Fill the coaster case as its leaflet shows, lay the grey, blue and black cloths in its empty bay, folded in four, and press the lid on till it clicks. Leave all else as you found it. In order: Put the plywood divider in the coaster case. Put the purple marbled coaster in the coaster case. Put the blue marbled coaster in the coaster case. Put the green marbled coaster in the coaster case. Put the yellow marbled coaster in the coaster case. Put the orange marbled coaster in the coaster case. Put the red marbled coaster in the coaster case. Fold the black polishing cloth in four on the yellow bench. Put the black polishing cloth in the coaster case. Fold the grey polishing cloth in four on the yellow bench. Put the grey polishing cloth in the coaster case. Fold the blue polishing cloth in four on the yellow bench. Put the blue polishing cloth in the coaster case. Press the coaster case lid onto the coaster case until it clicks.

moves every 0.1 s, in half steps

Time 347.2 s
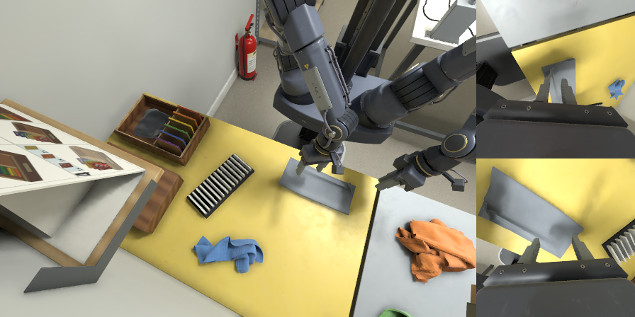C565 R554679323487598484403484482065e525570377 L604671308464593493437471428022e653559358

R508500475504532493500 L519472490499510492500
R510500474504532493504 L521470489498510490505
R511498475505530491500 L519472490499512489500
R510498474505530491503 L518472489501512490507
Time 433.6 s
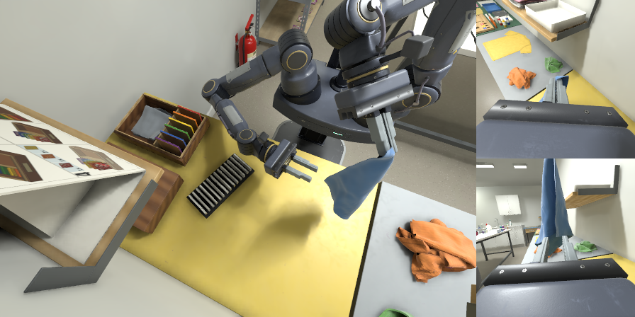C565 R548648308578478442440500420027e471680411 L565592297533553422408500462002e614558383

R501498501 L503498503
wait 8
R503500500
hold
hold
hold
R504498501
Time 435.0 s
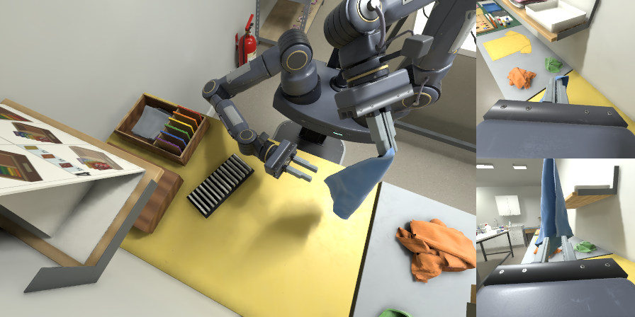C565 R548648308578478441440500420024e472680412 L565592297533553422408500462002e614558383

Re487474499
Re477454499
Re474448499
Re479452497
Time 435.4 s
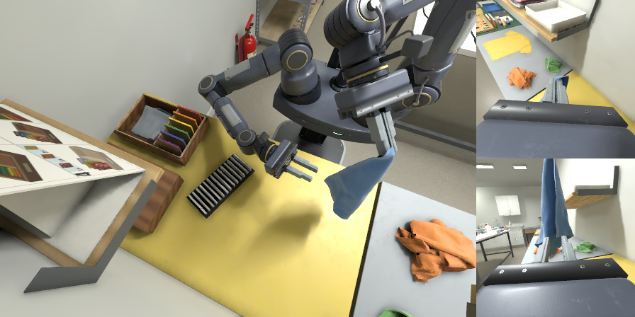C565 R549648308578478441440500420024e468673411 L565592297533553422408500462002e614558383

Re483452495
Re484450494
Re484448494
Re487452494
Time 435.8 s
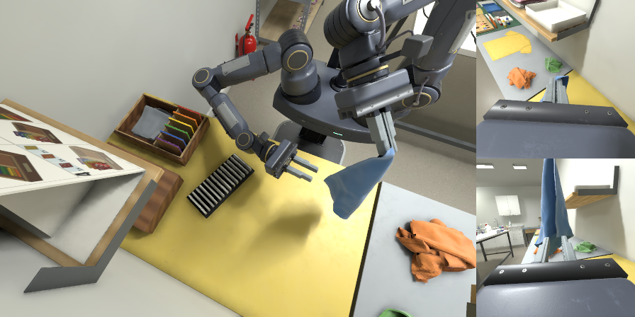C565 R549648308578478441440500420024e465663410 L565592297533553422408500462002e614558383

Re488448492
Re490446491
Re491442489
Re495450488
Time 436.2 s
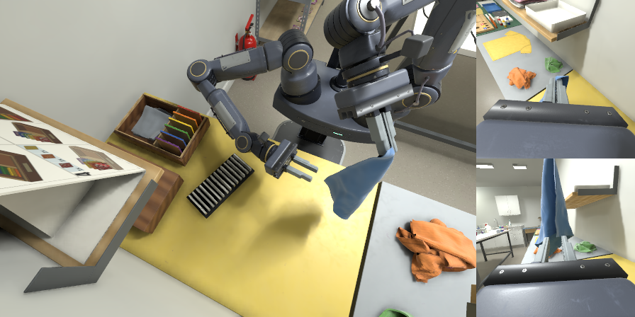C565 R549648308578478441440500420024e462652409 L565592297533553422408500462002e614558383

hold
hold
hold
R508498497
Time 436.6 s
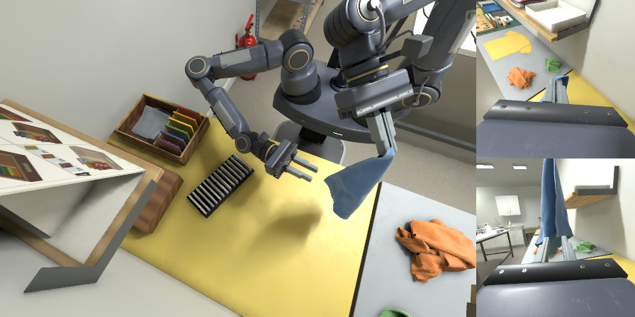C565 R549648308578477441440500420024e462648408 L565592297533553422408500462002e614558383

R515496492
R523492486
R529492480
R530492478
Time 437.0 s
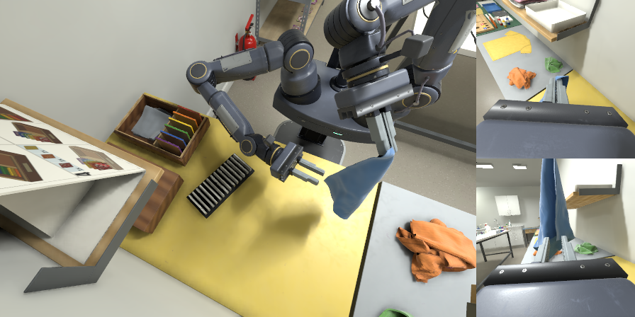C565 R552647305578477441440500420024e463650403 L565592297533553422408500462002e614558383

R530492478
R525492484501500499500
R521494489
R512496495
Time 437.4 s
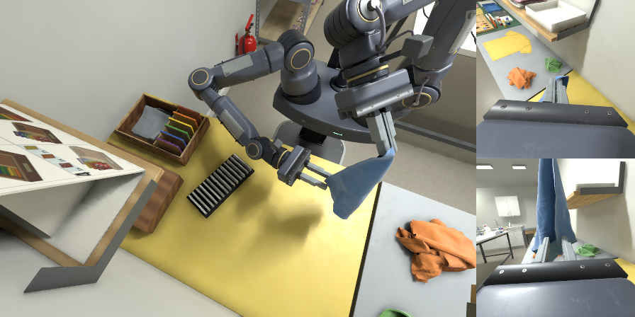C565 R557646301578477441440501420024e465652398 L565592297533553422408500462002e614558383

hold
R501498501
hold
hold
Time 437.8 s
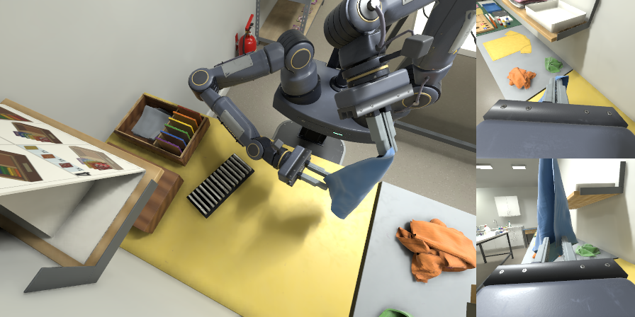C565 R558646301578477441440501420024e465652398 L565592297533553422408500462002e614558383

hold
hold
hold
hold
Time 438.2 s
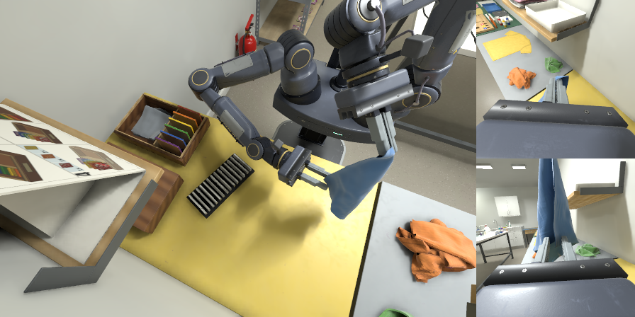C565 R558646301578477441440501420024e465652398 L565592297533553422408500462002e614558383

hold
hold
hold
hold
hold
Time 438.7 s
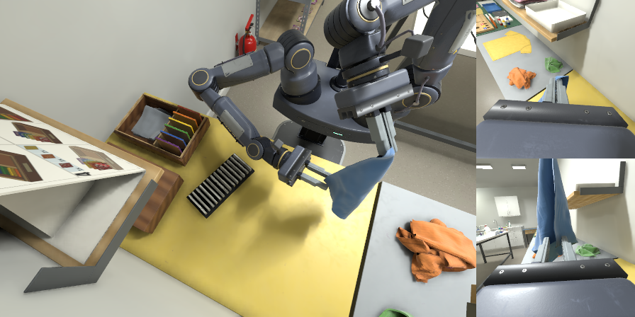C565 R558646301578477441440501420024e465652398 L565592297533553422408500462002e614558383

hold
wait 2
R503498500500500500476
hold
hold
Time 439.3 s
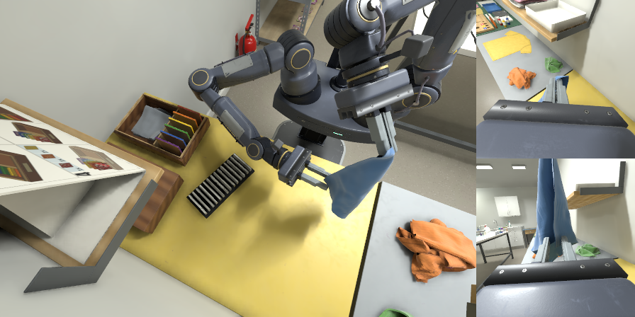C565 R558646301578477441440501420017e465652397 L565592297533553422408500462002e614558383

hold
hold
hold
hold
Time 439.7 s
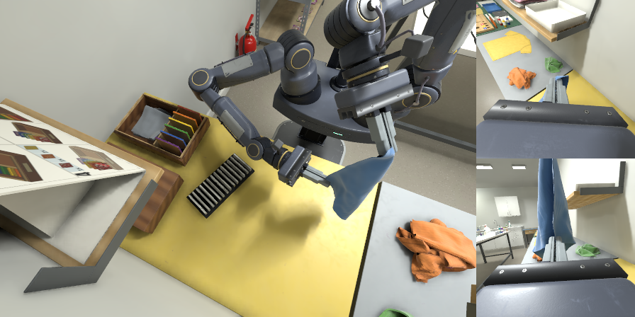C565 R558646301578477441440501420002e465652397 L565592297533553422408500462002e614558383

hold
hold
hold
hold
hold
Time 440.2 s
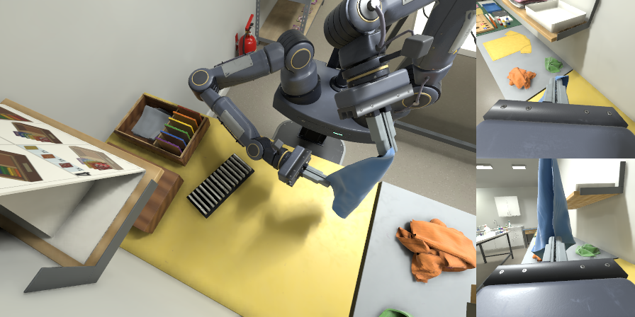C565 R558646301578477441440501420002e465652397 L565592297533553422408500462002e614558383

R498496506505500507500 L507502501504498504500
R492494509508500512500 L510506501510496506500
R487488512513500519500 L516512500518492510500
R481486515517500523500 L517516499523490513500
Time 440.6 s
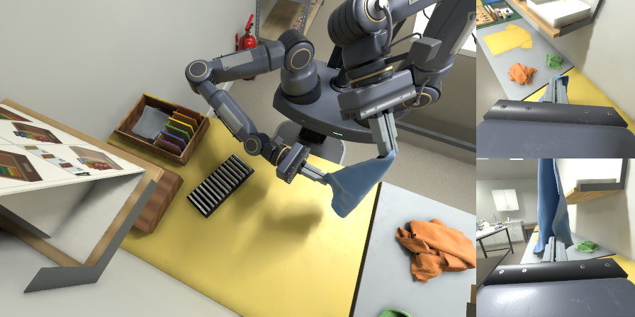C565 R556645302579486440440500420002e463642400 L566593297533559426409499459002e614558381

R478484518519498527500 L520516499526490515500
R478484518519498527500 L521516500526490515500
R478484518519498527500 L521516500526488515500
R478484518520498526500 L518516500525488514500
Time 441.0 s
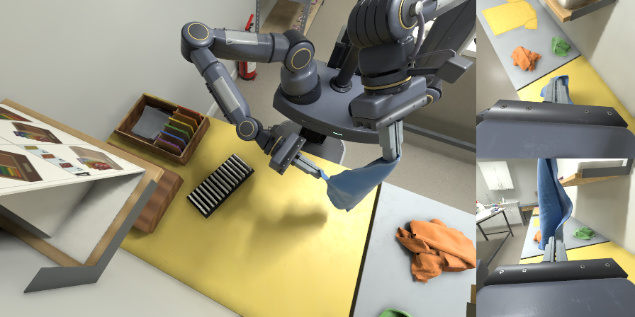C565 R551642306580507440440500420002e467612405 L569597297531573439412498453002e616557375

R477484520520498526500 L518516500525488514500
R477482520519498527500 L518516500526490515500
R477482520519498527500 L518516500526490515500
R477484520519498527500 L518516500526488515500
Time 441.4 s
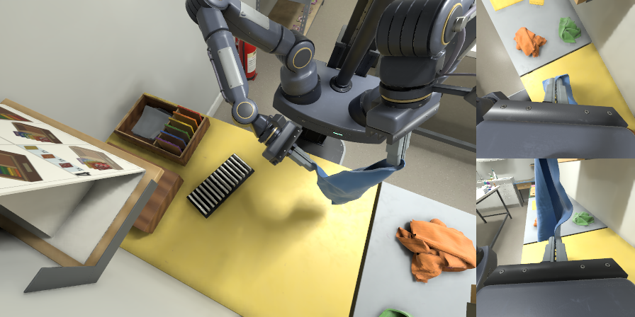C565 R545638310577532445442500419002e479587411 L573601297526587459417499444002e618557370

R476484519519498527500 L517516502524488516500
R480482517517498526500 L513518503522490517500
R484480515519498527500 L510522506522490520500
R491480513519496527500 L509524505521488521500
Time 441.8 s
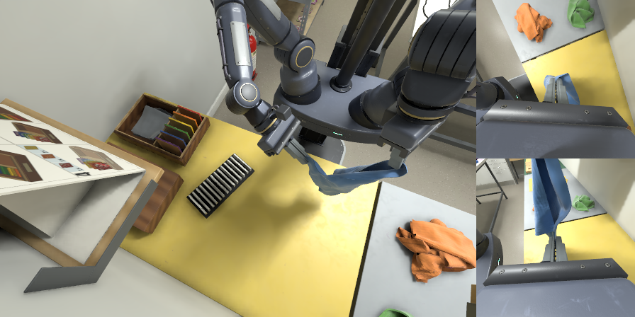C565 R541635313569553451443499418002e492574414 L575605297518595476422499438002e621557366

R492478512519496527500 L506524505521488521500
R492476512517496529500 L506524505521488521500
R491476513517496529500 L506522505521490521500
R491478513516496527500 L506524505521490521500
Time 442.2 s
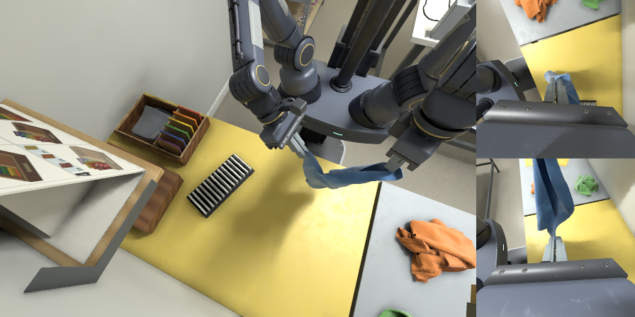C565 R538630316558572461445499416002e501568414 L576610298504600492427497431002e625557362

R489478512517498526500 L506522505521490521500
R489476512519498527500 L506522505521488521500
R489474512519496527500 L506522505521488521500
R489476512517496529500 L506522505521488521500
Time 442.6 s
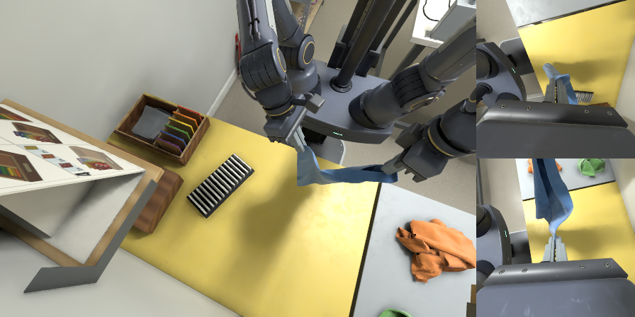C565 R536626318544585472447499415002e504566412 L577615299489599506433497426002e629557359

R488476513517498529500 L505520507521490521500
R490474515517498529500 L503520505521490521500
R491474513517496526500 L499520507520490523500
R492476512517496526500 L495522509519490524500
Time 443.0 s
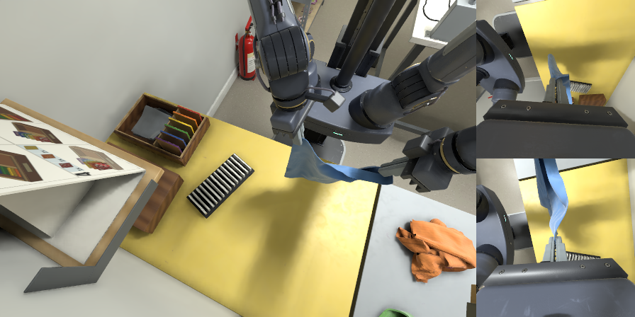C565 R533620320526595484449499414002e507565408 L577619300473594520439499421002e633558356

R498478509516496527500 L492522512516492525500
R502478507515496529500 L491524513516492525500
R505478507515496529500 L490522515517492526500
R505478507516496527500 L488522513516492527500
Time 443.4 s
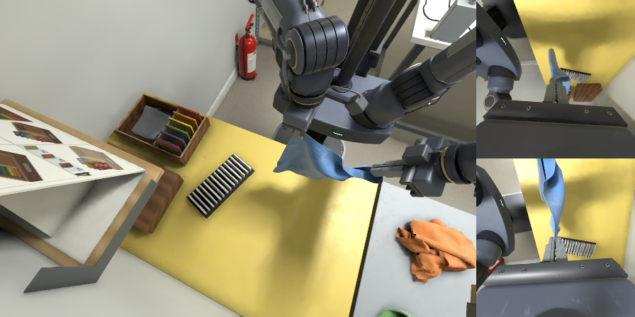C565 R533616322507600495451499413002e510565400 L575624302455585528444498417002e636558354

R506476505517496529500 L488522513516492527500e502504491
R506476505516496530500 L488522513514492526500
R505476507515496529500 L488522513516492525500
R505476507515496529500 L489520512516492525500
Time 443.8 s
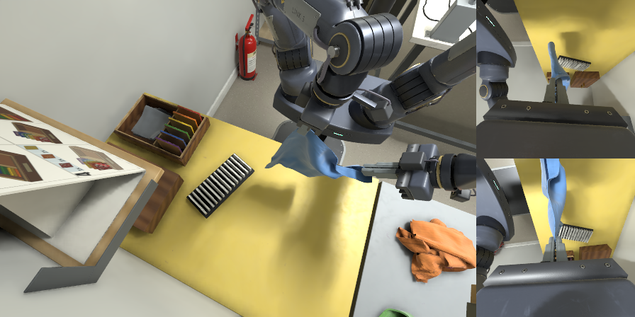C565 R534611322486599506453499411002e516566392 L572629304439571534449498414002e637559352

R505476507515496529500 L490520515517492526500
R505478507516496527500e548496470 L491520513514492526500
R503478505514498526500e573484487 L491518510513492525500
R503478505513498525500e595478498 L491516510513494522500
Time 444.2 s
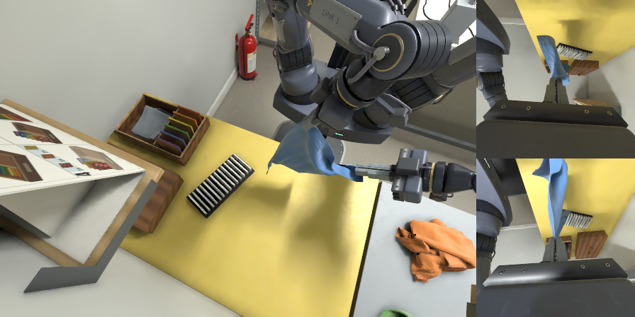C565 R534607323469594515455500410002e526565386 L570633306426557537454498411002e637560348

R503480505511496521500e595482504 L492514512513496519500
R502482504508496518500e584488505 L494512510510496516500
R502486504505498512500e562494502 L495508506506496511500
R499492504502500507500e531498501 L496504504503498505500
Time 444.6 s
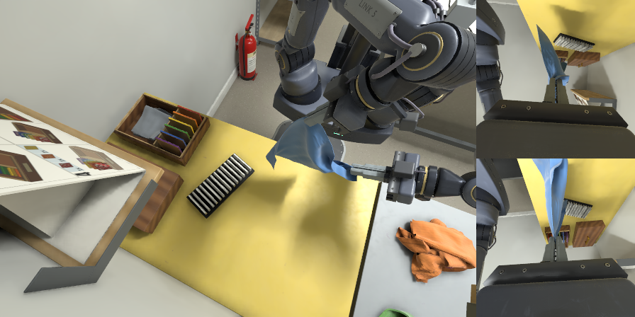C565 R536603324455587521457500410002e543562387 L569636308418543538457499410002e635562344

hold
L500498503
hold
hold
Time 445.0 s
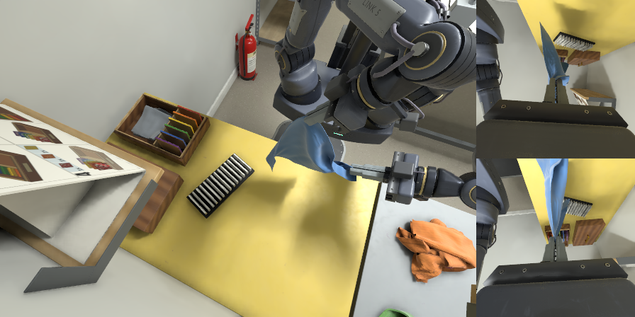C565 R535603324454586521457500410002e544562387 L569636308418542538457500409002e635562343

hold
R499498504 L497498503
hold
hold
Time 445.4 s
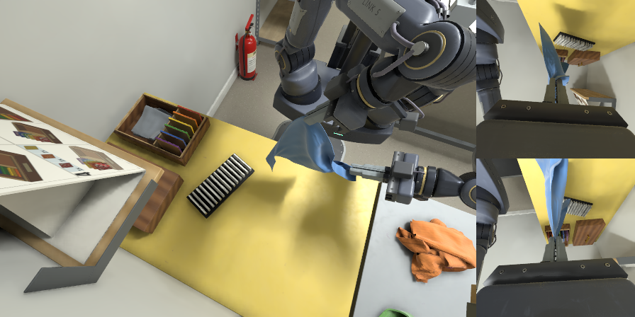C565 R535603324454586521457500410002e544562387 L568636308418542538457500409002e635562343

R499500504
hold
hold
hold
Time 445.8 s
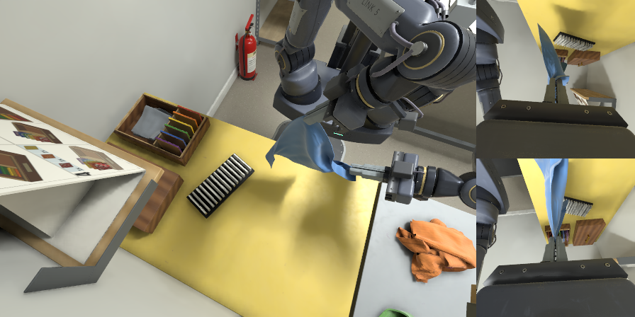C565 R535603324454586521457500410002e544562388 L568636308418542538457500409002e635562343

hold
L500500503500500500528
hold
hold
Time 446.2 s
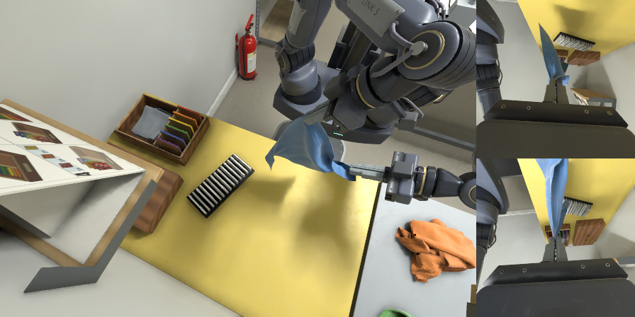C565 R535603324454586521457500410002e544562388 L568636308418542539457500410002e635562343

hold
hold
hold
hold
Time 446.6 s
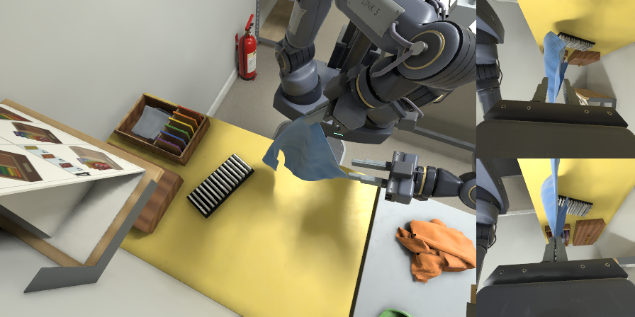C565 R535603324454586521457500410002e544562388 L568637308418542539457500410030e635562343

hold
hold
hold
hold
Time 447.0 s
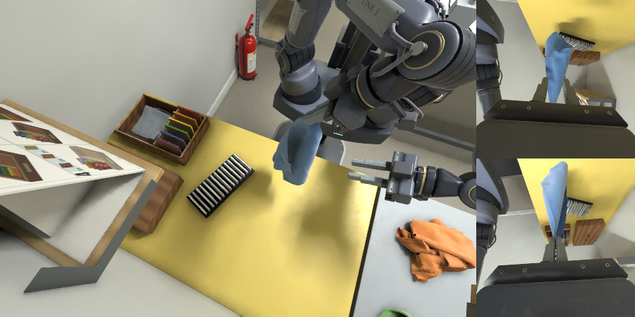C565 R535603324454586521457500410002e544562388 L568637308418542538457500409030e635562343

L506500500503500505500
L515504495506500511500
L525510490510500519500
L533512487512500526500
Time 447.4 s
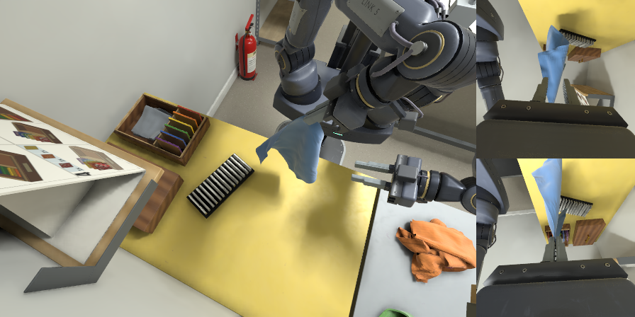C565 R535603324454586521457499410002e544562388 L571638307415534540457500409030e634564339

L536512486515500529500
L537512485515500529500
L529510488511500523500
L521506492508500518500
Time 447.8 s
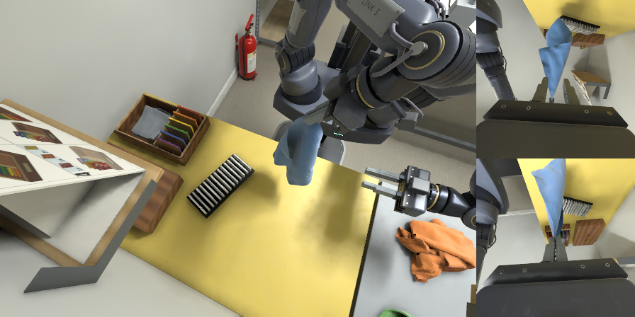C565 R535603324454586521457499410002e544562388 L578640304411515542458500409030e634571328

L511502496
L504500501500500503500
hold
R499498501
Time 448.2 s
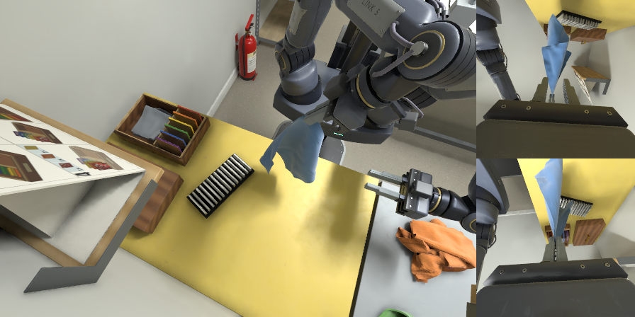C565 R535603324454586521457500410002e544562388 L580641303410509542458500409030e634573325

hold
hold
hold
hold
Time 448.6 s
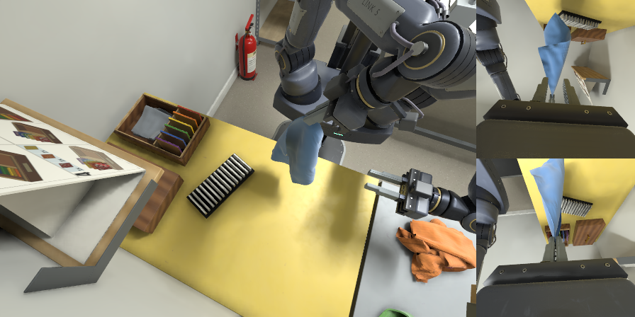C565 R535603324454586521457500410002e544562387 L580641303410509542458500409030e634573325

hold
hold
hold
hold
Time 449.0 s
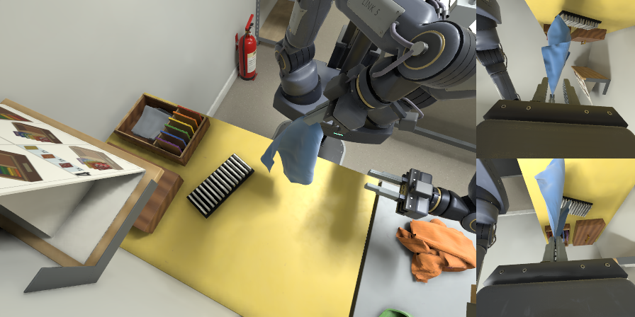C565 R535603324454586521457500410002e544562387 L580641303410509542458500409030e634573325

hold
L497500503
hold
hold
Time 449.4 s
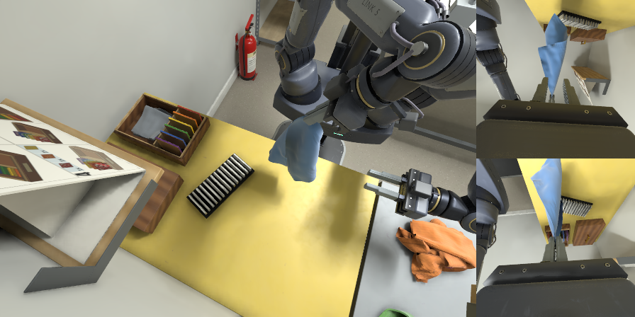C565 R535603324454586521457500410002e544562387 L580641303410509542458500409030e634573325

hold
hold
hold
hold
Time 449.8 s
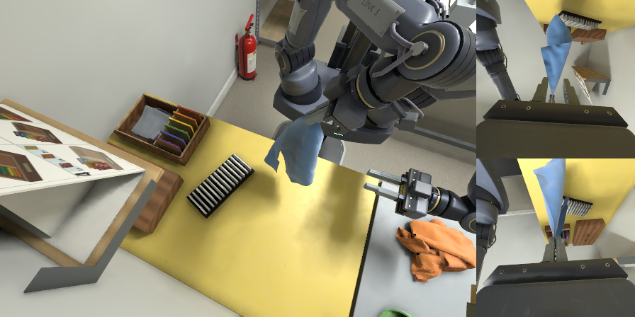C565 R535603324454586521457500410002e544562387 L580641303410509542458500409030e634573325

hold
hold
hold
hold
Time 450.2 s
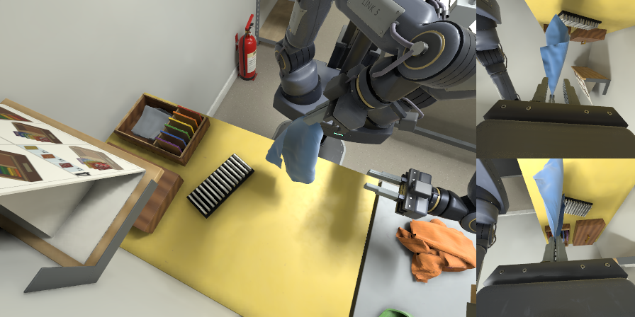C565 R535603324454586521457500410002e544562387 L580641303410509542458500409030e634573325

hold
hold
hold
hold
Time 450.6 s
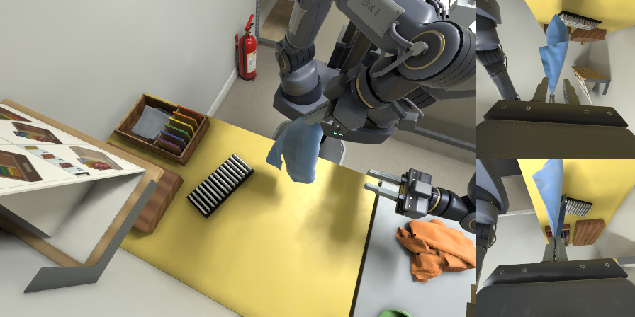C565 R535603324454586521457500410002e544562387 L580641303410509542458500409030e634573325

hold
hold
hold
hold
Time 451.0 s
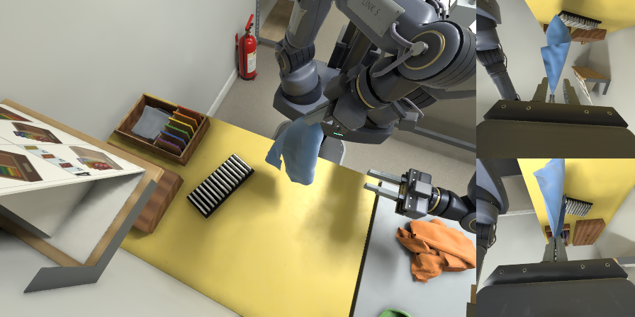C565 R535603324454586521457500410002e544562387 L580641303410509542458500409030e634573325

hold
hold
hold
hold
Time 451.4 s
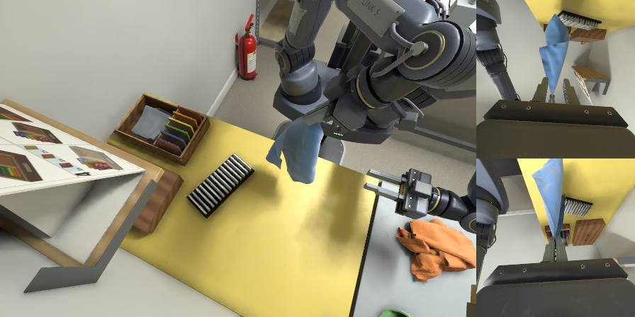C565 R535603324454586521457500410002e544562387 L580641303410509542458500409030e634573325

hold
hold
hold
hold
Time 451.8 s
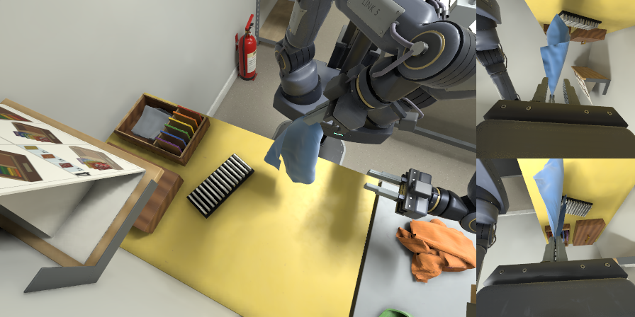C565 R535603324454586521457500410002e544562387 L580641303410509542458500409030e634573325

hold
hold
hold
hold
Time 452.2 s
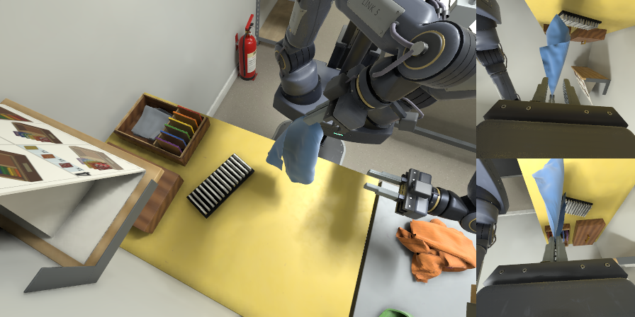C565 R535603324454586521457500410002e544562387 L580641303410509542458500409030e634573325

hold
hold
hold
hold
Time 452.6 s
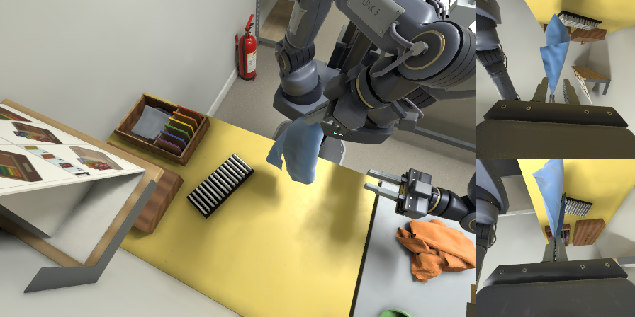C565 R535603324454586521457500410002e544562387 L580641303410509542458500409030e634573325

hold
hold
hold
hold
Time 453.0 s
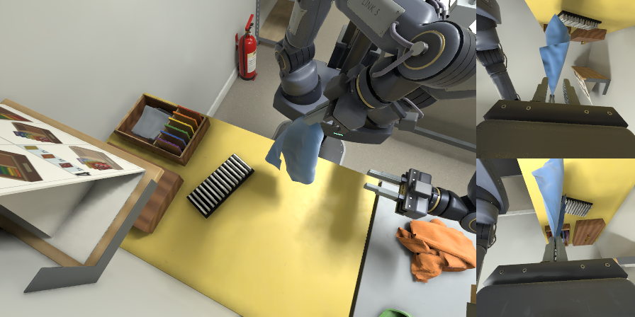C565 R535603324454586521457500410002e544562387 L580641303410509542458500409030e634573325

hold
hold
hold
hold
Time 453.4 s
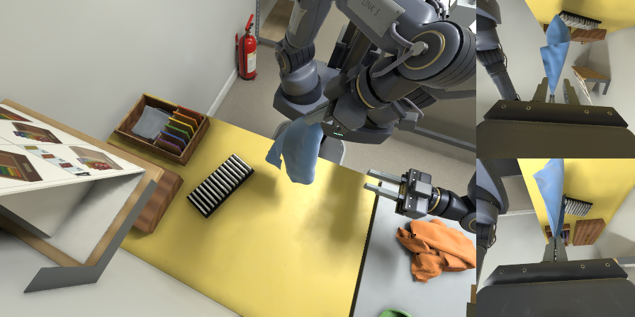C565 R535603324454586521457500410002e544562387 L580641303410509542458500409030e634573325

hold
hold
hold
hold
R500500503
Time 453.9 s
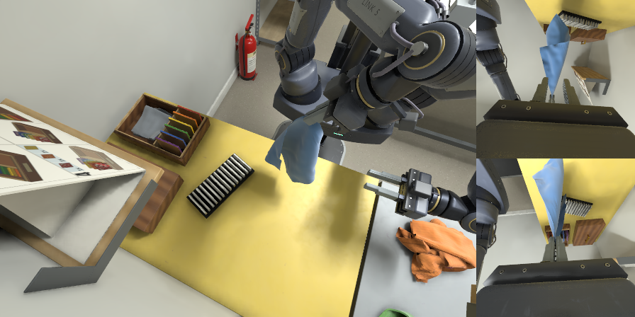C565 R535603324454586521457500410002e544562387 L580641303410509542458500409030e634573325

Re500492500 Le491498492
Re499482499 Le488494487
Re497474500 Le489490482
Re497470500 L500502503e490490478
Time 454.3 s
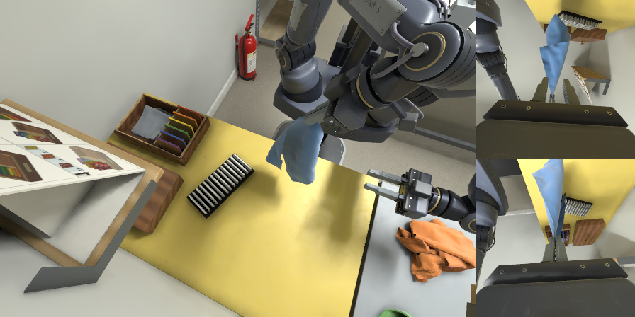C565 R535603324454586521457500410002e543559388 L580641303410509542458500409030e632572323

R499500504e497466500 Le490488475
Re497462500 Le488488474
Re497460497 Le490486472
R500500503e498458496 Le488486471
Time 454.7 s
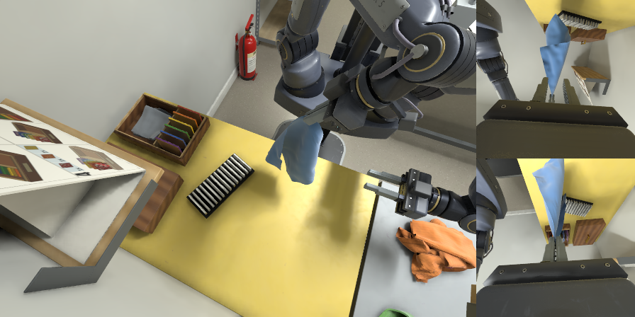C565 R535603324454586521457500410002e543551388 L580641303410509542458500409030e631569319

Re500458494 Le488486471
Re500460494 Le490488472
Re498460493 Le490488472
Re499460492 Le490490475
